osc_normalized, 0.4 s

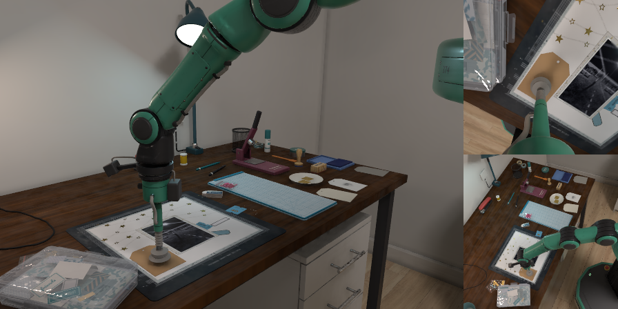R 575 -213 13, 0 -1 -100, -9 -100 1, 40. Camera 433 469 417, -1 -96 -26, -100 0 0

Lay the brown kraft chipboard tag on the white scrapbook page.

[-0.025, 0.012, 0.286, -0.137, -0.328, 0.001, -1.00]
